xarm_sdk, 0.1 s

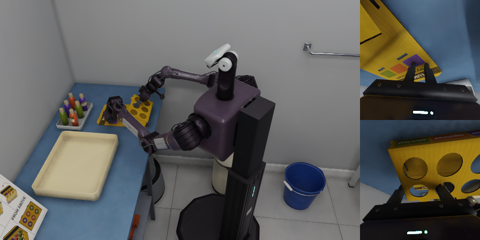R 700 -45 872, 53 36 -77, -55 83 1, 78. L 740 141 818, 42 -5 -90, 11 99 0, 22. Base. Camera -544 962 2109, 50 -56 -66, -75 -66 -1
right.set_servo_cartesian([700.0, -44.6, 872.1, 179.6, 39.8, -146.5])
right.set_gripper_position(601)
left.set_servo_cartesian([739.5, 140.6, 817.8, -179.8, 25.3, 173.7])
left.set_gripper_position(170)
base.move(0.0, 0.0, 0.0)

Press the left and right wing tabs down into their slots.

right.set_servo_cartesian([710.6, -37.3, 851.0, 179.9, 31.5, -146.4])
right.set_gripper_position(580)
left.set_servo_cartesian([738.8, 141.1, 811.8, -179.8, 24.8, 173.6])
